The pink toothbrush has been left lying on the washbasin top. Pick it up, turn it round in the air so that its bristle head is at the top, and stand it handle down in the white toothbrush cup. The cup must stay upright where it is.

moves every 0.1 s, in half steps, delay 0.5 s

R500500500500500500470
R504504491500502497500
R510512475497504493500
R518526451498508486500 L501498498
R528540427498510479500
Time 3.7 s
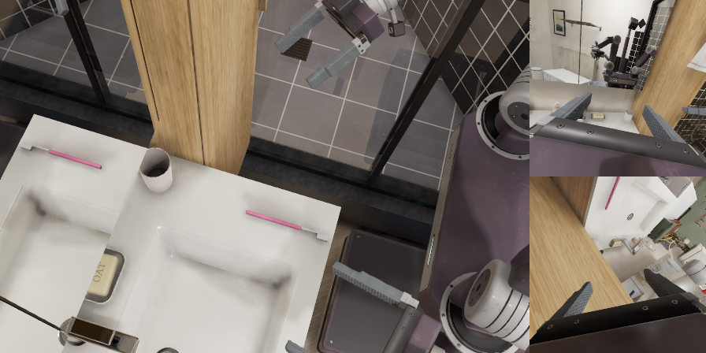C567 R525723393425540447539462416110e612655397 L526696285417520552553501585110e608650297

R535550414499508474500
R536556410502506474500
R535560411506506472500
R533562413508504471500
R532566415513502472500
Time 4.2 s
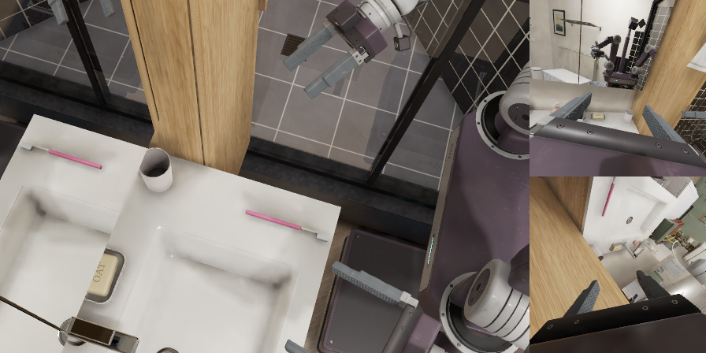C567 R527727386426544450533458415080e614653394 L526696285417520552553501585110e608650297

R530572418517502470500
R527574426520504470500
R521572436523506472500
R514570451525510476500
R508566461526516477500
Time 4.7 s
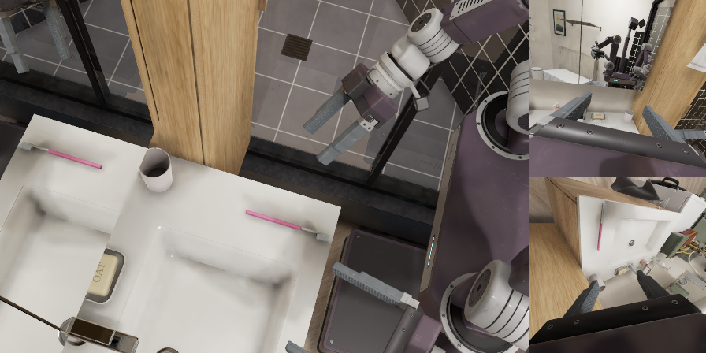C567 R536743362436564456516456412080e619651383 L526696285417520552553501585110e608650297

R506562475527520480500
R501556486526522484500
R496548495522524486500
R493542503520526490500
R494532505516522492500
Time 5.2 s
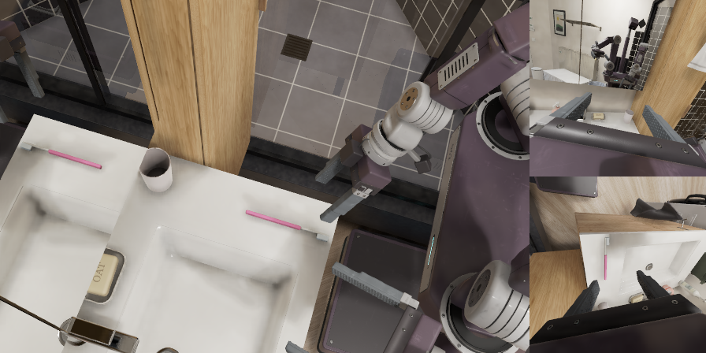C567 R541763344453585476500473404080e610653374 L526696285417520552553501585110e609650297

R496520505511516495500
R499510504507508497500
hold
R500500503
hold
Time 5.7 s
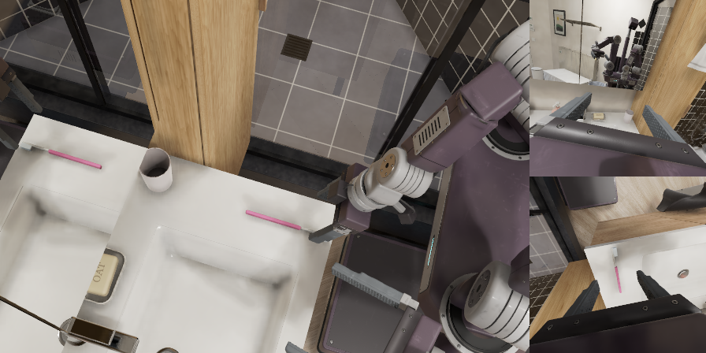C567 R541777341464593505476496403080e598661359 L526696285417520552553501585110e608650297

hold
hold
hold
R499498504
hold
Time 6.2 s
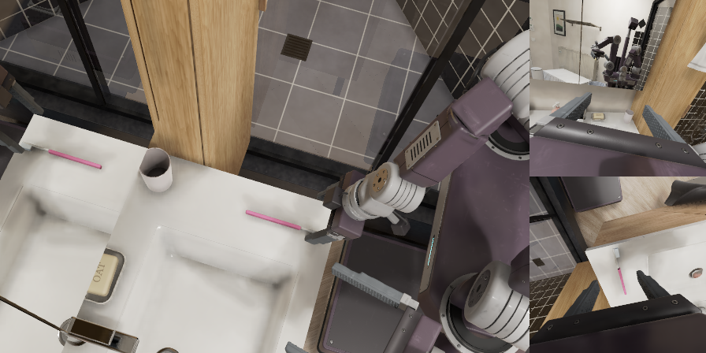C567 R540779342466593511471500404080e595664355 L526696285417520552553501585110e608650297

R500498503
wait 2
R496510499500500500460
R488524499
R480546500
R474562501497500500500
R476562502
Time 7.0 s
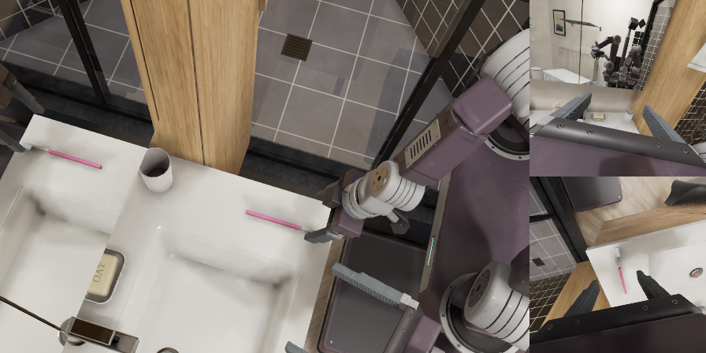C567 R540779342466593511471500404080e595664356 L526696285417520552553501585110e608650297

R481552506
R486536505
R492520504
R496508502
hold
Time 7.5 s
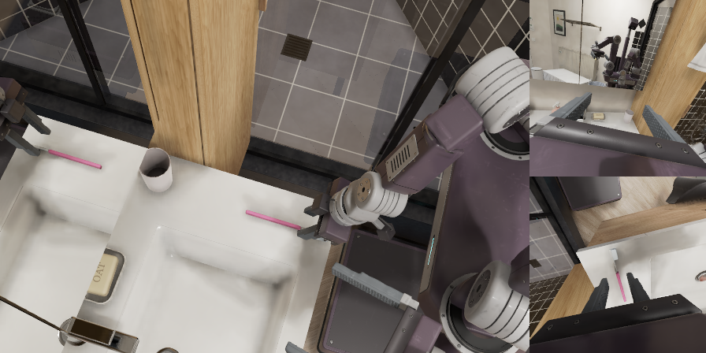C567 R535790342466594510470500404040e588671353 L526696285417520552553501585110e608650297

hold
R502498501500500500460
hold
hold
hold
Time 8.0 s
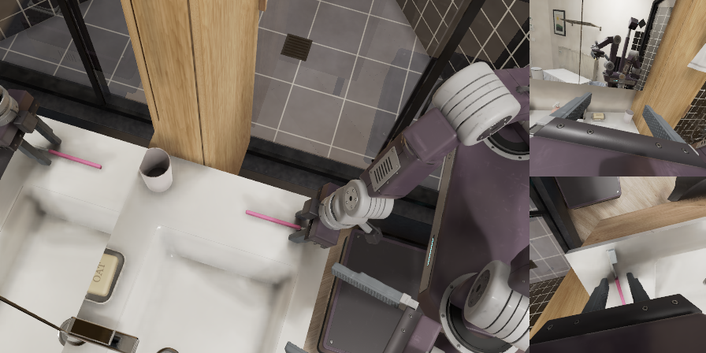C567 R533797342466594510470500404040e583678351 L526696285417520552553501585110e608650297

R500498503
R500484503498494503500
R498470503496488505500
R495462504496478505500
R493460503495468506500
R491460506494462505500
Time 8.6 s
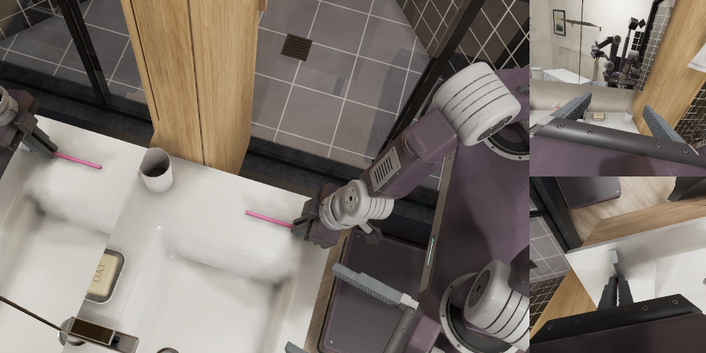C567 R533797342466593510470500404007e583678351 L526696285417520552553501585110e608650297

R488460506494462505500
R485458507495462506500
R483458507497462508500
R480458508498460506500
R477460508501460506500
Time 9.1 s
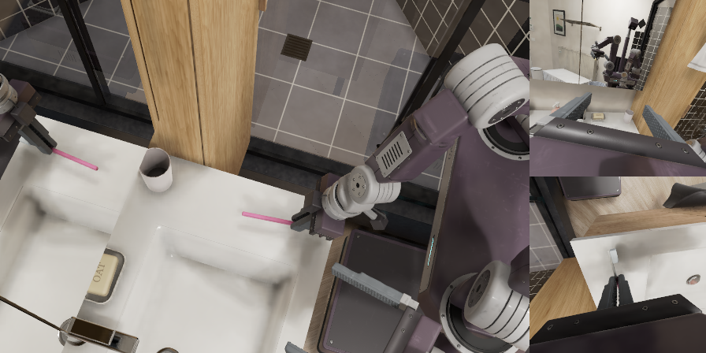C567 R531790343461592502486496401007e586672356 L526696285417519552553501585110e608650297

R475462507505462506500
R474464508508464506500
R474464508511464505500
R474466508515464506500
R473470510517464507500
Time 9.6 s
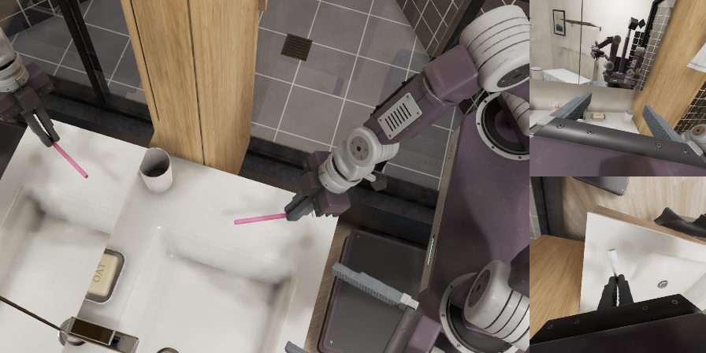C567 R527779344459590483523493403007e589665366 L526696285417519552553501585110e608650297

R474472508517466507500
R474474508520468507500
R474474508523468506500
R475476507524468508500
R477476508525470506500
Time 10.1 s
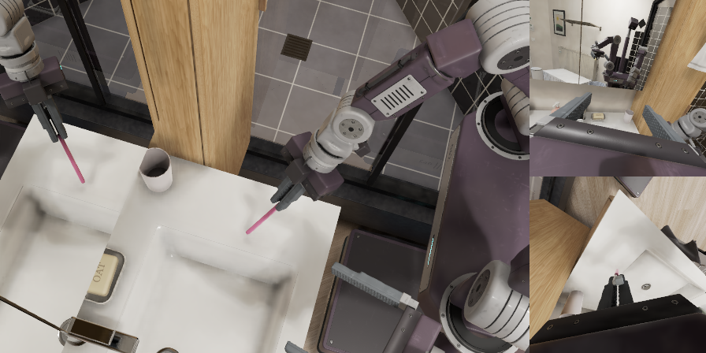C567 R520769346461589477555503417007e591663371 L526696285417520552553501585110e608650297

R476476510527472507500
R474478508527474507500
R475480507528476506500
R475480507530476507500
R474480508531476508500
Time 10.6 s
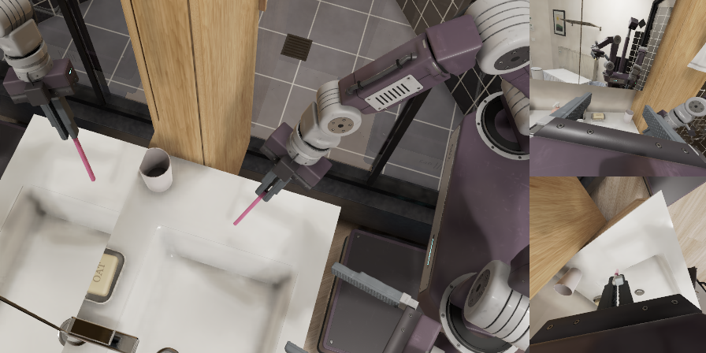C567 R513762348462591483577521440007e590664371 L526696285417520552553501585110e608650297

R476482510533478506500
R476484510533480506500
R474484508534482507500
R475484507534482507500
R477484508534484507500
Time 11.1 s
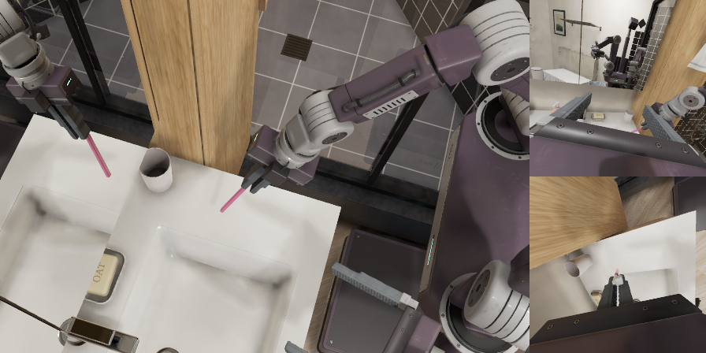C567 R506757350460592498587537468007e588666367 L526696285417520552553501585110e608650297

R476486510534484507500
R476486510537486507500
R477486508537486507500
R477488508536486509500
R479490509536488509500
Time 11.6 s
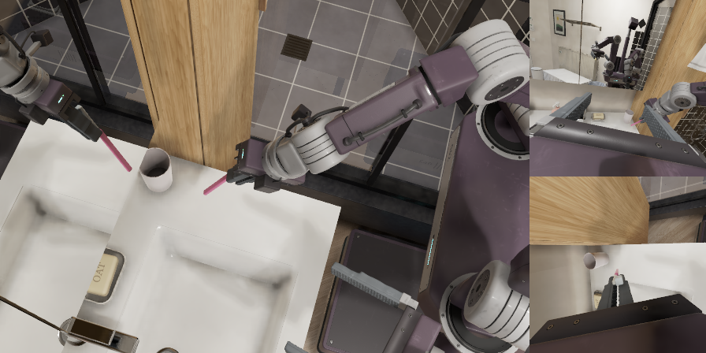C567 R499752352454587518588547498007e585670362 L526696285417520552553501585110e608650297

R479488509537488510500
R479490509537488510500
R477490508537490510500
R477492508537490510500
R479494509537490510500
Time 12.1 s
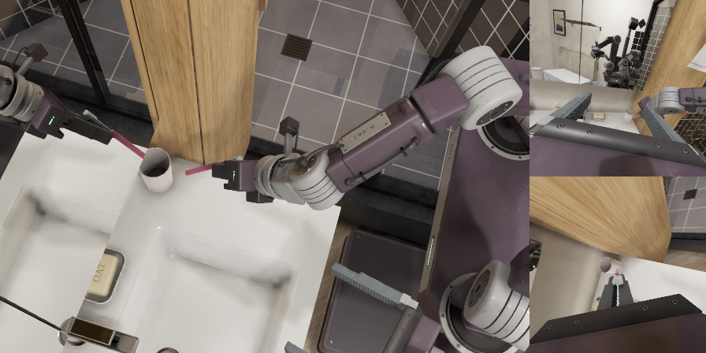C567 R492749354445575538584548527007e583675355 L526696285417520552553501585110e608650297

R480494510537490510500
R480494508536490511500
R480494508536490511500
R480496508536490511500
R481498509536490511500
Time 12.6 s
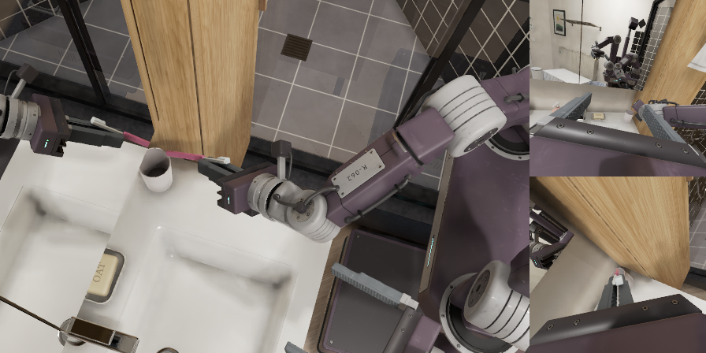C567 R486747356436553555576540551007e579684348 L526696285417520552553501585110e608650297

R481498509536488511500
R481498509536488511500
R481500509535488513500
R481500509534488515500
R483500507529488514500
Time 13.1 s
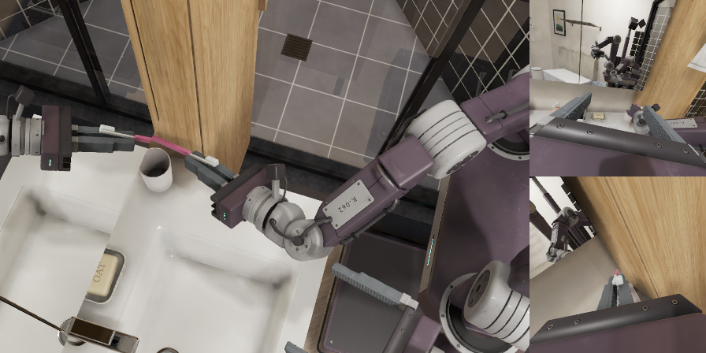C567 R480746358426526562568526569007e576694344 L526696285417520552553501585110e609650297

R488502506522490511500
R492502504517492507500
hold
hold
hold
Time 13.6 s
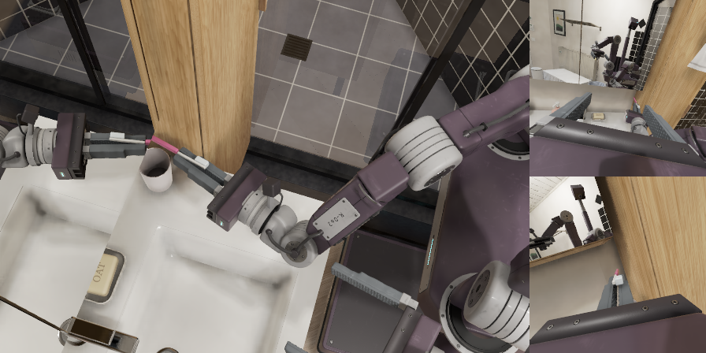C567 R474746360419497558558507581007e571706345 L526696285417520552553501585110e609650297

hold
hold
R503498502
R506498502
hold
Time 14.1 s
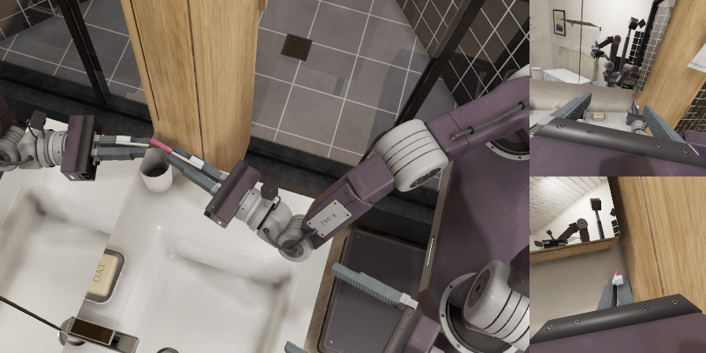C567 R472746361416486552553500585007e569711346 L526696285417520552553501585110e608650297

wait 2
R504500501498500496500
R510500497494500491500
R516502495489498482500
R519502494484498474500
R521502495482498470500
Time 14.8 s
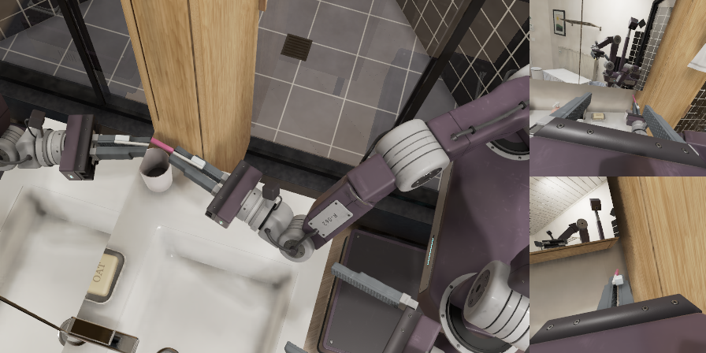C567 R472746361416486552553500585007e569711346 L526696285417520552553501585110e608650297

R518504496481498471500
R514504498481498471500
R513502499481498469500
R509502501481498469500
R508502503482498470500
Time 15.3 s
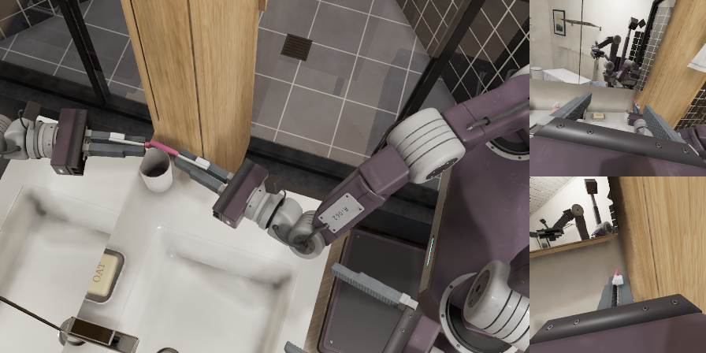C567 R475747359414504552552500586007e572701346 L525696285417520552553501585110e608650297

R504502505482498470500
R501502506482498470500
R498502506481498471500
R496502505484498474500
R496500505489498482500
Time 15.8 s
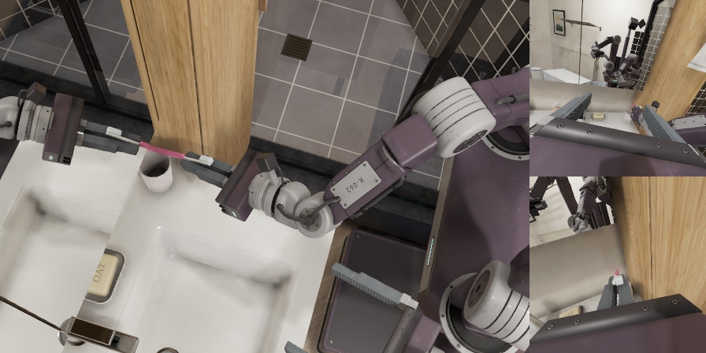C567 R478748358419536546550501587007e577686350 L526696285417519552553501585110e608650297

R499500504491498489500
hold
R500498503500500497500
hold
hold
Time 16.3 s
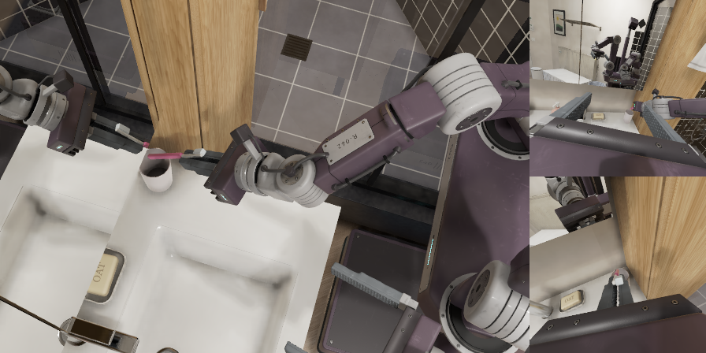C567 R478749359431561537549502587007e578680356 L526696285417520552553501585110e608650297

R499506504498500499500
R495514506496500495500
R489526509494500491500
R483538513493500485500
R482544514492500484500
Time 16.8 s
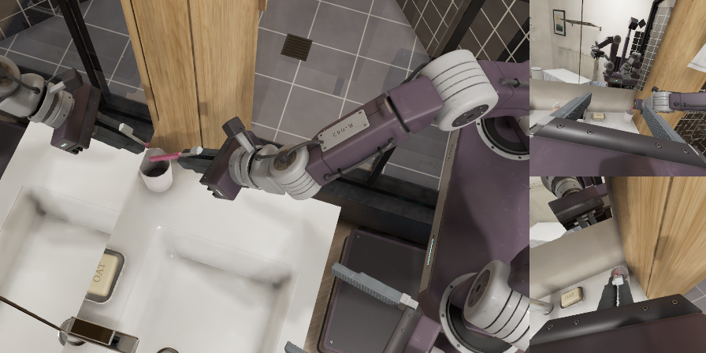C567 R477749360433565535548502588007e577680358 L526696285417520552553501585110e608650297

R481546513492500484500
R482546511493500485500
R485542511492498487500
R489534509494498491500
R491526506496500492500
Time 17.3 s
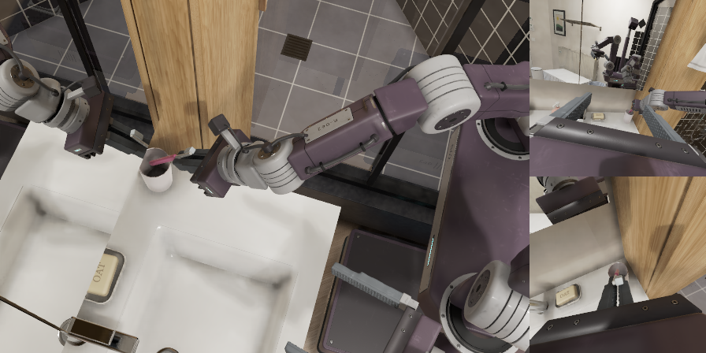C567 R474756361439573533549501587007e573685359 L526696285417520552553501585110e608650297

R495518504496500495500
R498514503498500496500
R500506503498500499500
hold
hold
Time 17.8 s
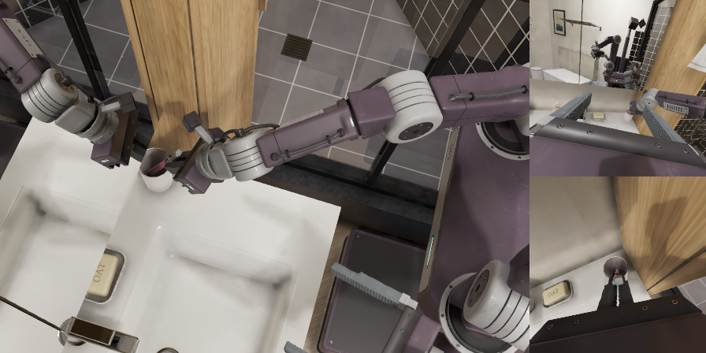C567 R470768364449581528548501587007e566700362 L525697285417520552553501585110e608650297

hold
R502500501500500497540
R502500501498500499540
R503500502500500500540
R502498504500500500532
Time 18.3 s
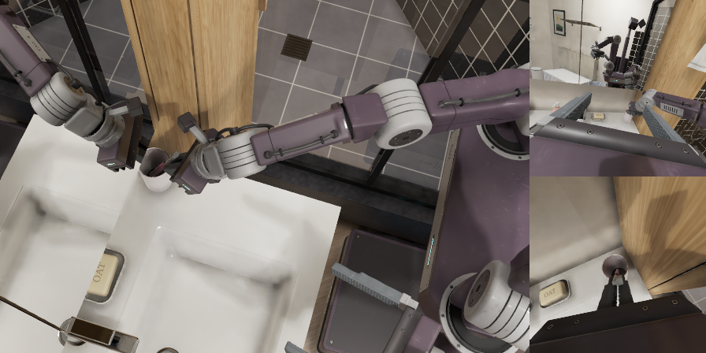C567 R469770364451583526548501587007e564707362 L526696285417520552553501585110e608650297

R502498501
hold
R504496501
R510486497
R519474491
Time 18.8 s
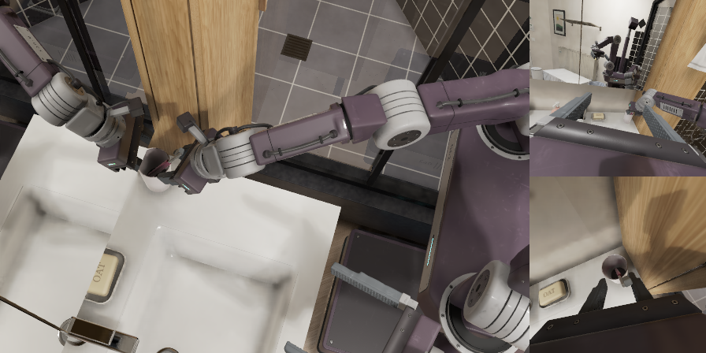C567 R469770364451583526548501587050e564708362 L525697285417520552553501585110e608650297

R540460482
R560452472
R577456462
R584466459
R583476461
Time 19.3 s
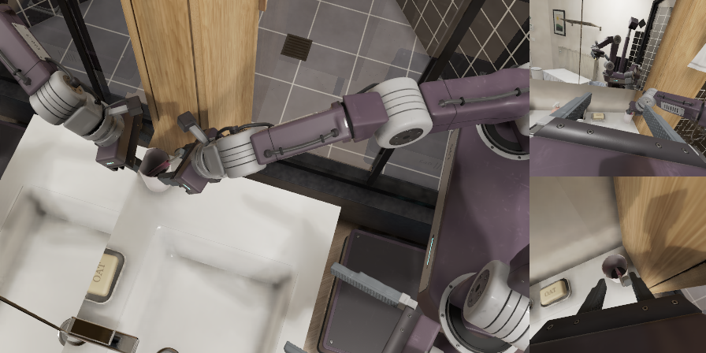C567 R470769364451583526548501587050e564706362 L525697285417520552553501585110e608650297

R575486465
R555494476
R536498484
R517500493
hold
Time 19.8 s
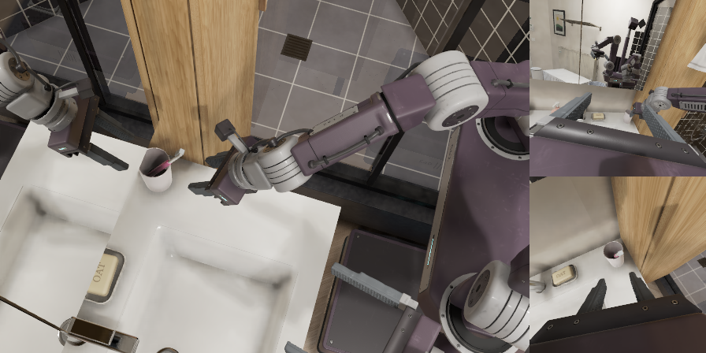C567 R487759354450583526548501588050e575683359 L526696285417519552553501585110e608650297

hold
R503500502
hold
R502498501
hold
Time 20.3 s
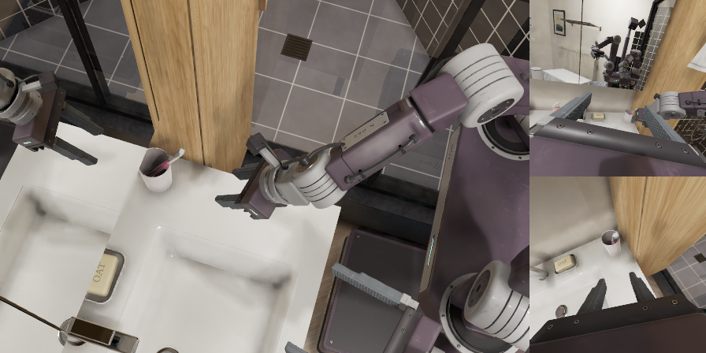C567 R497757349451583526548501587050e583674356 L526696285417520552553501585110e608650297

hold
hold
hold
hold
hold
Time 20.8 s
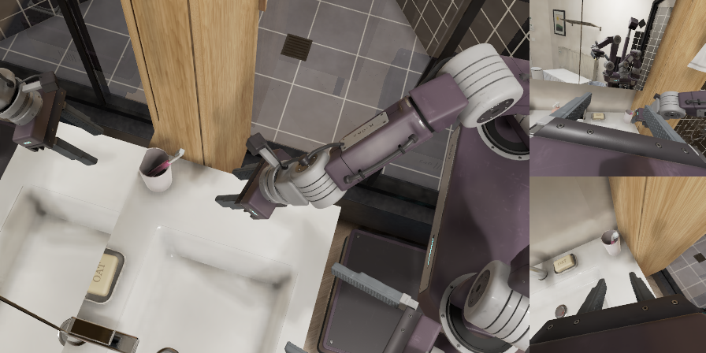C567 R497757349451583526548501587050e583674356 L526696285417520552553501585110e608650297

hold
hold
hold
hold
hold
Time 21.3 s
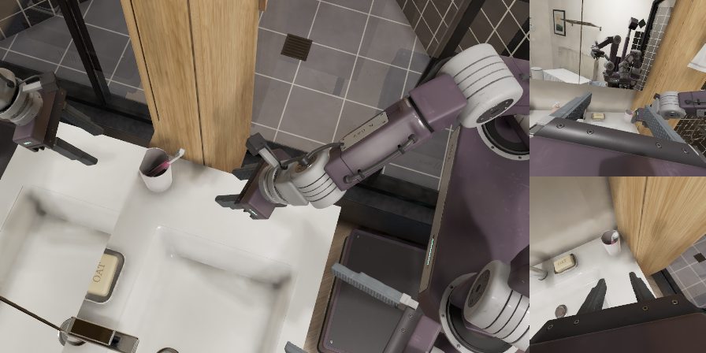C567 R497758349451583526548501587050e583674356 L526696285417520552553501585110e608650297

done
